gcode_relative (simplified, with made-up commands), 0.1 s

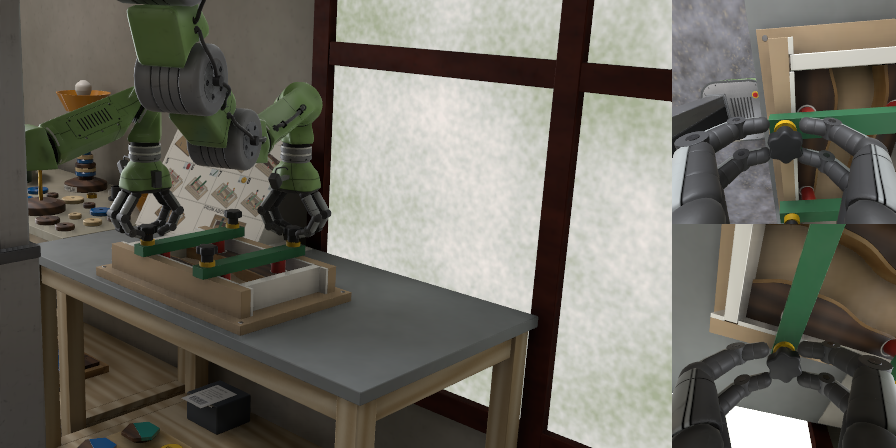R 549 13 888, 0 0 -100, -32 95 0, 27, tips 18 -22 130, 18 21 130, -18 21 131, -18 -22 130. L 332 194 883, 1 0 -100, 100 -9 1, 28, tips 19 22 131, 18 -22 131, -18 -22 130, -18 23 131. Base. Camera -623 -1185 1333, 71 66 -24, 69 -73 4

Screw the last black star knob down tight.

T1 G91 G1 X0.0 Y0.0 Z0.0 A0.0 B0.1 C12.8 S27.1
T2 G91 G1 X0.0 Y0.0 Z0.0 A0.0 B0.0 C12.9 S28.5
